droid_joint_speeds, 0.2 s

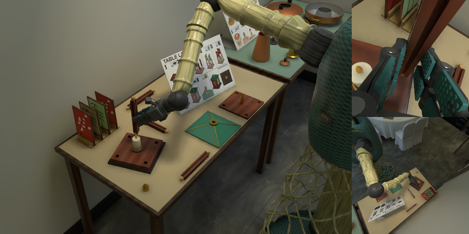R joints 113 69 30 118 20 68 120, 682 -564 154, 59 -52 -62, -66 -75 0, 22. Torso joints 734. Base. Camera 1037 708 1222, -30 -72 -63, -92 39 -1

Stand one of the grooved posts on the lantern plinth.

[-0.02, -0.03, 0.01, -0.08, 0.01, -0.07, 0.00, 1.00, 0.000, 0.000, 0.000, 0.00]
